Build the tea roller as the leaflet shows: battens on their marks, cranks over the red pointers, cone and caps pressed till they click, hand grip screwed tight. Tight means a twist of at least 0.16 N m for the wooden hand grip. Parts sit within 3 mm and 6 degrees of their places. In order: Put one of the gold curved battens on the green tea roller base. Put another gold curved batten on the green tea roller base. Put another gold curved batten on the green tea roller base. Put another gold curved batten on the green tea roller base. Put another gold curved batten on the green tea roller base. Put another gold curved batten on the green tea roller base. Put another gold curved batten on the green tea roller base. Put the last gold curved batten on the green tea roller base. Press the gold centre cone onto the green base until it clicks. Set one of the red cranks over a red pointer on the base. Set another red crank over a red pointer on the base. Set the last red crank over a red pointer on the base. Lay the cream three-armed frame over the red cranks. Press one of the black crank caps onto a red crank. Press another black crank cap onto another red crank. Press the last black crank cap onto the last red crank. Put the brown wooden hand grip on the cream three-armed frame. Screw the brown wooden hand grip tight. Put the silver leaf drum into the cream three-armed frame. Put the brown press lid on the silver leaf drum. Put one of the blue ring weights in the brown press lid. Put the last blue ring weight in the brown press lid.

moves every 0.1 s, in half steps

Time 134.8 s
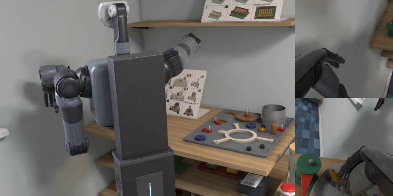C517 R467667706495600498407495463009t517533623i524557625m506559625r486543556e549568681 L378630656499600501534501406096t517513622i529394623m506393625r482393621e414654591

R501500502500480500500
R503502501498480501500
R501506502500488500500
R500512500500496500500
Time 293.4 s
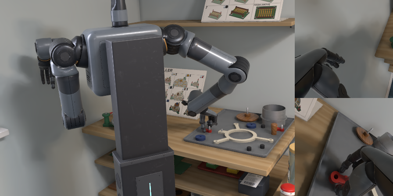C517 R570682680500600500579500561015t517525623i525568625m506544574r487540567e586586597 L378600656499600501534501406096t517513622i529394623m506393625r482393621e414623591

hold
Rt500504500i500495500
Rt500503500i500495500
Rt500503500i500495500
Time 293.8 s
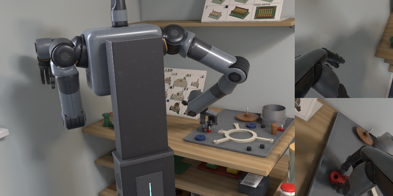C517 R570682680500600500579500561007t517530623i525562625m506544574r487540567e586586597 L378600656499600501534501406096t517513622i529394623m506393625r482393621e414623591

Rt500503500i500500499
Rt500499500i500498499
Rt500504499i499493498r500501499
Rt500508498i499489497m500500497r500500497
Rt501511497i499488496
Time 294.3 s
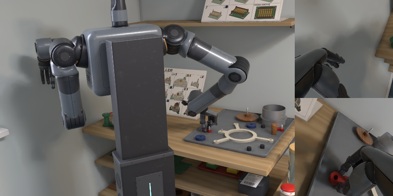C517 R570682680500600500579500561005t516530623i525560625m506544574r487540566e586586597 L378600656499600501534501406096t517513622i529394623m506393625r482393621e414623591

Rt501510497i499491497m500500497r500500497
Rt502506499i500495499m500500497r500500497
Rt502504499i500496499m500500497r500500497
Rm500500497r500500497
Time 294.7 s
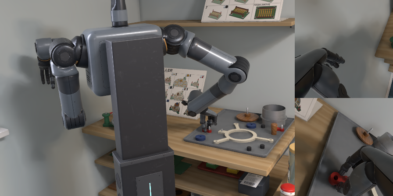C517 R570682680500600500579500561005t516530623i525560625m506544570r487540562e586586597 L378600656499600501534501406096t517513622i529394623m506393625r482393621e414623591

Rm500500497r500501498
hold
hold
R498496501
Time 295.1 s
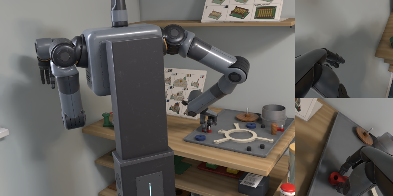C517 R570682680500600500579500561005t517530623i525560625m506544567r487541560e586586597 L378600656499600501534501406096t517513622i529394623m506393625r482393621e414623591

R490486503
R481474507500498500500
R463468515500494500500e506496515
R449468519500490500500t501506499i499495499r500501499
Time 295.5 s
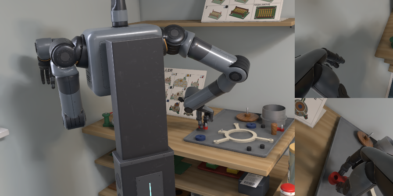C517 R564676683500600500577500564005t517530623i525560625m506544567r487541560e587585598 L378600656499600501534501406096t517513622i529394623m506393625r482393621e414623591

R464480514500492500500t501507498i499494498m500501499
R487494505500496500500t501508498i499492497m500501498r500501498
Rt501509498i499491497r500501498
Rt502510497i499490496m500500498
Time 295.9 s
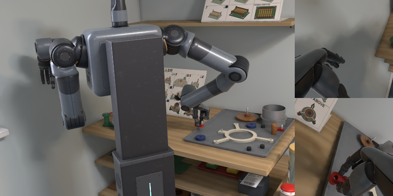C517 R561675684500600500575500566005t516531623i525560625m506545565r486543558e587585600 L378600656499600501534501406096t517513622i529394623m506393625r482393621e414624591

Rt502511497i499489496
Rt503511497r500500499
R480492508500494500500
R442480523500482500500
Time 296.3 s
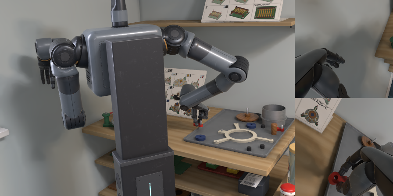C517 R557674685500600500573500569005t516531623i525559625m506545564r486543557e587586600 L378600656499600501534501406096t517513622i529394623m506393625r482393621e414624591

R414470533500474500500
R404470536500472500500e490522550
R402474537500472500500e487524554
R405476538500470500500e483526554
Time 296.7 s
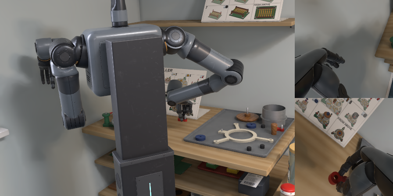C517 R536668694501600500557500582005t517531623i525559625m506545564r486543557e584591610 L378600656499600501534501406096t517513622i529394623m506393625r482393621e414623591

R405476538501468502500
R405478538499468503500
R404478536498470501500
R405480538500470500500
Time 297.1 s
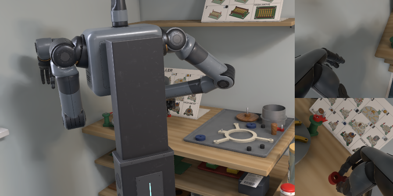C517 R515663702501600499536500593005t517531623i525559625m506545564r486543557e578598622 L378600656499600501534501406096t517513622i529394623m506393625r482393621e414623591

R403482539501468502500e466522560
R403482539501468502500e462518562
R405482538501468502500e457518560
R404484536501468502500e453516558
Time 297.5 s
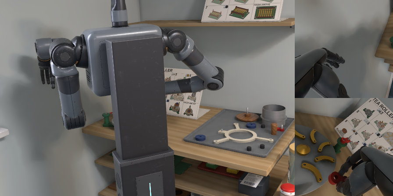C517 R494660710501600500512500599005t517531623i525559625m506545564r486543557e569603636 L378600656499600501534501406096t517513622i529394623m506393625r482393621e414623591

R404484536501468502500
R403484539501468502500
R403486539501466502500
R403488539501468502500
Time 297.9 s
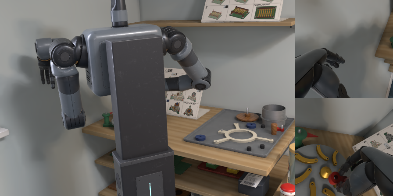C517 R472657719500600500487500599005t517531623i525559625m506545564r486543557e557605648 L378600656499600501534501406096t517513622i529394623m506393625r482393621e414623591

R402490537501468502500
R402490537501468502500e436490555
R405494538501468502500
R405496538501468502500
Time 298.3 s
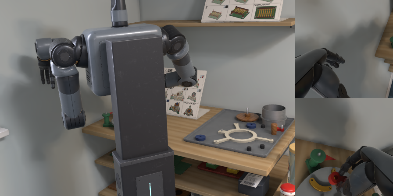C517 R450655727501600500463500593005t517531623i525559625m506545564r486543557e542604660 L378600656499600501534501406096t517513622i529394623m506393625r482393621e414623591

R410500535501472502500
R420504532501476502500
R439512525501482502500
R459516517501490502500
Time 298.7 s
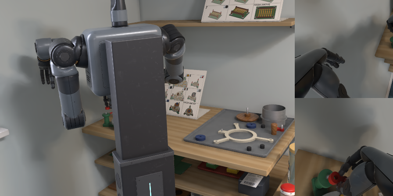C517 R434657733501600500448500585005t517531623i525559625m506545564r486543557e527601667 L378600656499600501534501406096t517513622i529394623m506393625r482393621e414623591

R480516508
hold
hold
hold
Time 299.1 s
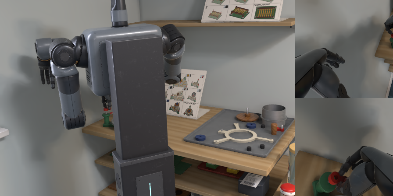C517 R432659734500600500447500585005t517531623i525559625m506545564r486543557e524601668 L378600656499600501534501406096t517513622i529394623m506393625r482393621e414623591

hold
R500502500500502500500
R497506499500504500500
R499510498500504500500
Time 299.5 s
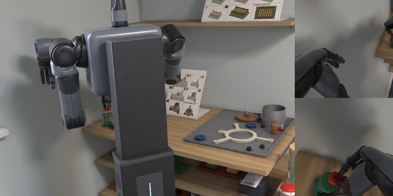C517 R432660734500600500449500586005t517531623i525559625m506545564r486543557e523601667 L378600656500600501534501406096t517513622i529394623m506393625r482393621e414623591

R502512499
R500512500
R500510500
R500510500
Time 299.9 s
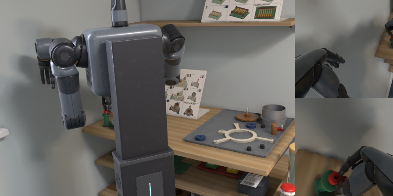C517 R432662734500600500450500586005t517531623i525559625m506545564r486543557e522602667 L378600656499600501534501406096t517513622i529394623m506393625r482393621e414623591

R500510500
R499508498
R499506498
R500504500
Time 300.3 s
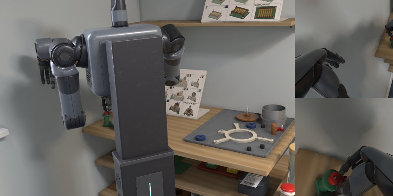C517 R432664734500600500449500586005t517531623i525559625m506545564r486543557e522602666 L378600656499600501534501406096t517513622i529394623m506393625r482393621e414623591

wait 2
Rt502506499i500495499
Rt500499500i500499500
Ri500501500
Rt500498500i500502500
Rt500498500i500502500
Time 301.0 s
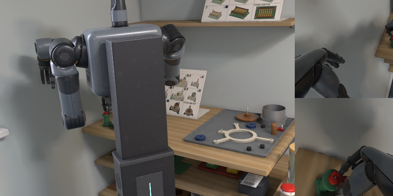C517 R432664734500600500450500586008t516529623i525561625m506545564r486543557e522603666 L378600656500600501534501406096t517513622i529394623m506393625r482393621e414623591

Rt500497500i500503500
Rt500496500i500507500m500499504r500499504
Ri501507500m500500506r500498506
Ri500504500m500500506r500498507
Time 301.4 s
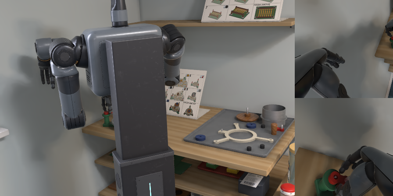C517 R432664734500600500450500586015t516525623i525568625m506544568r487541561e522603666 L378600656499600501534501406096t517513622i529394623m506393625r482393621e414623591

R500500500m500500506r500499505
R500492500m500500505r500500504
R502478499m500500504
R507460501r500500502e518486513
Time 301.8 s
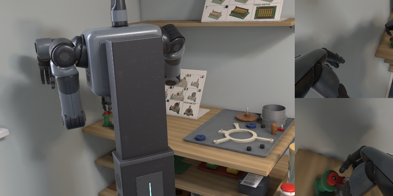C517 R433661734500600500450500586015t516525623i525568625m506544574r487541566e522602666 L378600656500600501534501406096t517513622i529394623m506393625r482393621e414623591

R515442503
R535434507500504500500
R559434510498510501500
R578442512497516499500
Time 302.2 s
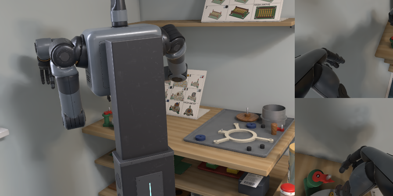C517 R442647736499600500454500589015t516525623i525568625m506544575r487540567e531599669 L378600656500600501534501406096t517513622i529394623m506393625r482393621e414623591

R590452513499520498500
R596464512499522498500
R600474512499524498500
R603480508499526498500e568486479
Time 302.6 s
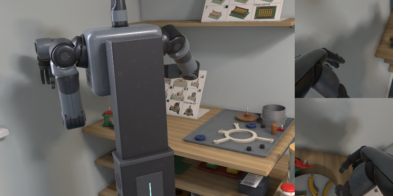C517 R463640738500600500470500596015t516525623i525568625m506544575r487540567e546597665 L378600656500600501534501406096t517513622i529394623m506393625r482393621e414623591

R604484505500526500500e566484475
R603488503498526501500e561486471
R605492503497526499500e558486468
R605494498499526498500e556484465
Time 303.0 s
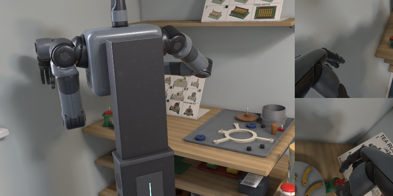C517 R487637739499600500490500600015t516525623i525568625m506544575r487540567e560594659 L378600656500600501534501406096t517513622i529394623m506393625r482393621e414623591

R604496496499528498500e555482463
R603500495499528498500
R604500492499528498500
R602500488499526498500
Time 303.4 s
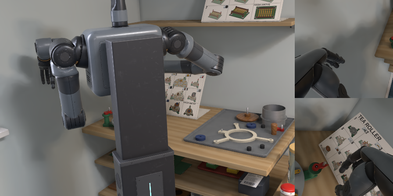C517 R510637737500600500511500599015t516525623i525568625m506544575r487540567e572590650 L378600656500600501534501406096t517513622i529394623m506393625r482393621e414623591

R601502486499526498500
R603504486500528500500
R604506483500528500500e540470455
R602506479499526498500
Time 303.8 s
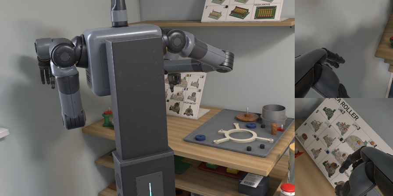C517 R533637734499600500531500595015t516525623i525568625m506544575r487540567e581584640 L378600656500600501534501406096t517513622i529394623m506393625r482393621e414623591

R599506478499526498500
R600508476499528498500
R599508474499528498500
R598508472499528498500
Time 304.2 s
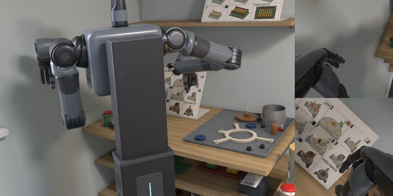C517 R555639728499600500550501586015t516525623i525568625m506544575r487540567e587579629 L378600656500600501534501406096t517513622i529394623m506393625r482393621e414623591

R599510470499528498500
R598510468499526498500e515486454
R597510466499526498500e513486455
R596512464501528497500e509492455
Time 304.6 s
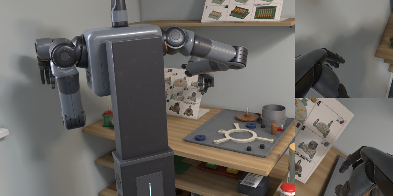C517 R577641721499600499567501574015t516525623i525568625m506544575r487540567e591576619 L378600656500600501534501406096t517513622i529394623m506393625r482393621e414624591

R595514462502528499500e505496457
R594514459500528500500
R593514457499528498500
R592514455499528498500
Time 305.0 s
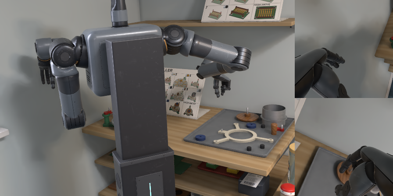C517 R597644711500600500581500558015t516525623i525568625m506544575r487540567e591576609 L378600656500600501534501406096t517513622i529394623m506393625r482393621e414623591

R591514453499526498500
R590516452499526498500e500496469
R589516450500528500500e498500474
R588518448500528500500e496502475
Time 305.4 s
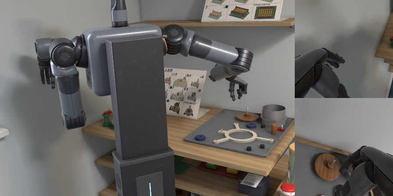C517 R617648700499600500592501540015t516525623i525568625m506544575r487540567e591576602 L378600656500600501534501406096t517513622i529394623m506393625r482393621e414623591

R587518446499528498500e496504479
R586518445499528498500e495508482
R584520441499528498500e496506484
R582522440501528497500e495506487
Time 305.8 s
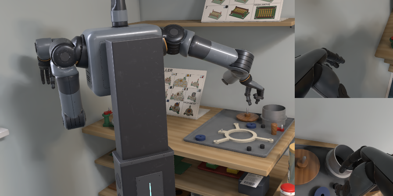C517 R636653688499600499598501520015t516525623i525568625m506544575r487540567e590578598 L378600656500600501534501406096t517513622i529394623m506393625r482393621e414623591

R581524438501528497500e495508491
R578526438500528500500e495510494
R577526436500526500500e495512498
R570528439499524498500e495512503
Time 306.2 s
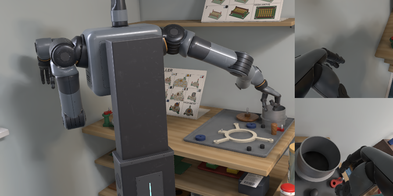C517 R653658673499600500600501500015t516525623i525568625m506544575r487540567e589580597 L378600656500600501534501406096t517513622i529394623m506393625r482393621e414623591

R559528448499520498500e496514506
R544528459499516498500e495514507
R530526471501510497500
R517518485
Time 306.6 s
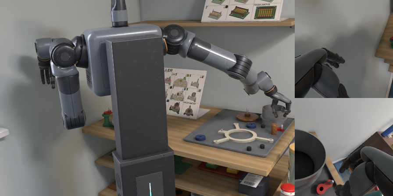C517 R662665665500600500599500489015t516525623i525568625m506544575r487540567e588583598 L378600656499600501534501406096t517513622i529394623m506393625r482393621e414623591

R505508493
R500500500500500500500
hold
hold
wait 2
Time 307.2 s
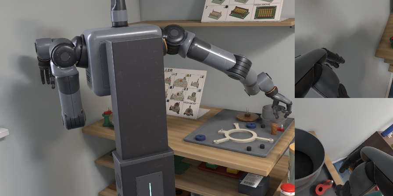C517 R662665665500600500599500489015t516525623i525568625m506544575r487540567e588583598 L378600656499600501534501406096t517513622i529394623m506393625r482393621e414623591

Rt500496501i500506501m500500504
Rt500485502i502518502m500502521
Rt500473501i502527501m500524541
Rt501470498i503531497m500555543
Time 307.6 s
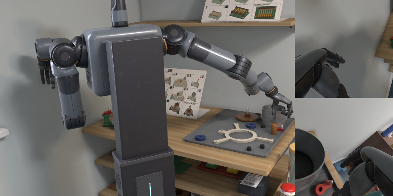C517 R662665665500600500599500489051t516505625i527590627m506554607r487540567e588583598 L378600656499600501534501406096t517513622i529394623m506393625r482393621e414623591

Rt501476496m500554527
Rm500537509
Rm500518500
hold
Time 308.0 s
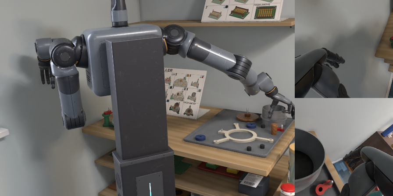C517 R662665665500600500599500489096t517487622i529606623m506604625r487540567e588583598 L378600656499600501534501406096t517513622i529394623m506393625r482393621e414623591

hold
hold
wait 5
R499484498
R499476498t500510502i499493501m500496500
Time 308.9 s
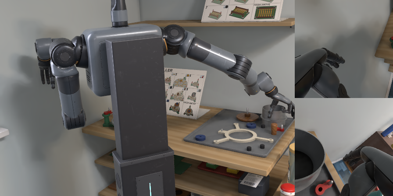C517 R662664665500600500599500489096t517487622i529606623m506607624r487540567e588583598 L378600656499600501534501406096t517513622i529394623m506393625r482393621e414623591

R501504497t500516502i499487501m500491500
R502540499t500518502i499485501m500487501
R502550499t500514500i499487500m500487500
R502540499t500513500i499488500m500488500
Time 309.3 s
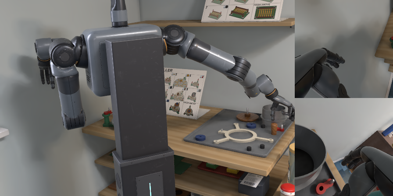C517 R662669664500600500599500489070t517505624i527590625m506594625r487540567e587586600 L378600656500600501534501406096t517513622i529394623m506393625r482393621e414623591

R501522497t500514500i499488500m500488500
Rt500516500i499488500m500488500
Rt500512500i499488500m500488500
Rt500509500i499489500m500488500
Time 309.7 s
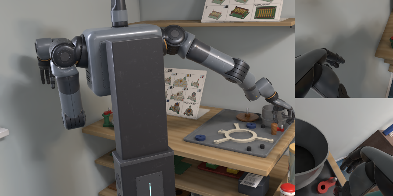C517 R662672664500600500599500489039t517522624i526575625m506579625r487540567e586587601 L378600656499600501534501406096t517513622i529394623m506393625r482393621e414623591

Rt500501500i500495500m500488500
Rt500502500i500496500m500495500
Rt500499500i500499500m500498500
R499500503t500504499i500497499m500499499r500500499
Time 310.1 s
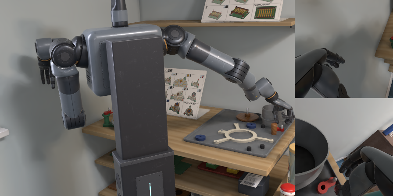C517 R663672664500600500599500489028t517525624i525568625m506570625r487540567e586587601 L378600656499600501534501406096t517513622i529394623m506393625r482393621e414623591

R498508510t499500500i500499500m500499500r500499500
R498516514t500505499i500497499m500497499r500500499
R499522512502502499500t501508498i500496499m500495499r500500497
R499524507t500501500i500501500m500499500r500500501
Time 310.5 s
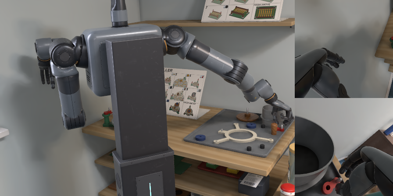C517 R662675667500600500599500489020t517529623i525565624m506567624r487540565e585589604 L378600656499600501534501406096t517513622i529394623m506393625r482393621e414623591

R499522503500500500500t500497501
R500516500r500500502
hold
R499502498
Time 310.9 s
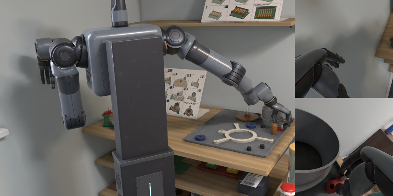C517 R662679667500600500599500489024t517527624i525567624m506567624r487540567e584591607 L378600656499600501534501406096t517513622i529394623m506393625r482393621e414623591

hold
Rt500506500i500496500m500496500
hold
Rm500496500
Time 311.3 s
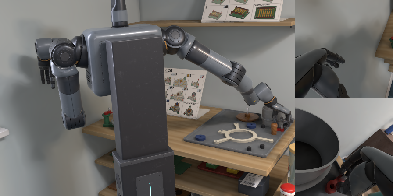C517 R662679667500600500599500489016t517532624i525564624m506564624r487540567e584592607 L378600656499600501534501406096t517513622i529394623m506393625r482393621e414623591

Rt500505500i500496500m500496500
Rt500504500i500496500m500496500
Rt500504500i500496500m500496500
Rt500505500i500496500m500496500
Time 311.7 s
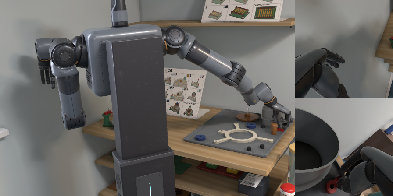C517 R662679667500600500599500489007t517536624i525560624m506560625r487540567e584592606 L378600656499600501534501406096t517513622i529394623m506393625r482393621e414623591

Rt500505500i500496500m500498500
Rt500505500i500496500m500501500
Rt500503500i500495500
Rt500504498i500499499m500497499
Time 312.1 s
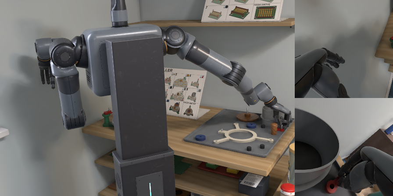C517 R662679667500600500599500489002t517540624i524556625m506560625r487540567e584591606 L378600656499600501534501406096t517513622i529394623m506393625r482393621e414623591

Rt501508496i500497498m500494498r500500497
R502500499t501509496
Ri500497499r500500497
Rr500500497
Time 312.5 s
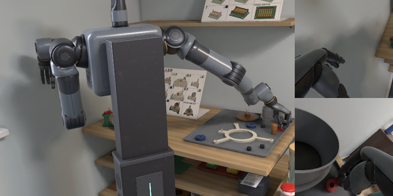C517 R662679667500600500599500489000t517541623i524556624m506558624r487540564e584592607 L378600656499600501534501406096t517513622i529394623m506393625r482393621e414623591

Rt500507498r500500497
Rr500500497
hold
R500496500r500500497
